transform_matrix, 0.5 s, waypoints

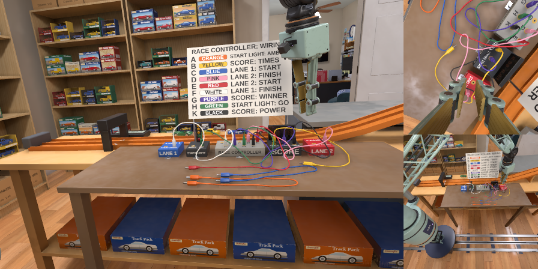R 918 505 176, 14 16 -98, -43 90 9, 20. Base. Camera 708 -307 303, -17 95 -25, 99 16 -7
matrix: -0.892 -0.429 0.140 0.918 -0.407 0.899 0.164 0.505 -0.197 0.089 -0.976 0.176; gripper: 0.020
base: 0.000 0.000 0.000

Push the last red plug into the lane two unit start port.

matrix: -0.881 -0.275 -0.384 0.735 -0.295 0.955 -0.007 0.449 0.369 0.107 -0.923 0.181
